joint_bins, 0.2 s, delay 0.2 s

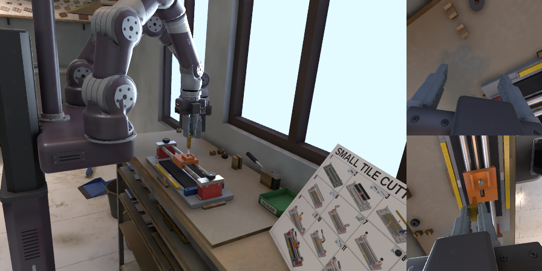R joints -24 10 29 109 -1 32 115, 363 -55 180, 1 -1 -100, -100 0 -1, 15. L joints -10 32 28 81 1 35 -32, 502 105 122, 5 -2 -100, -66 -75 -2, 82. Torso joints 752. Base. Camera -117 -946 497, 49 82 -30, 86 -50 6

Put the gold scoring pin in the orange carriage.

128 127 129 129 128 126 128 0 124 151 117 103 130 136 152 222 128 128 128 128
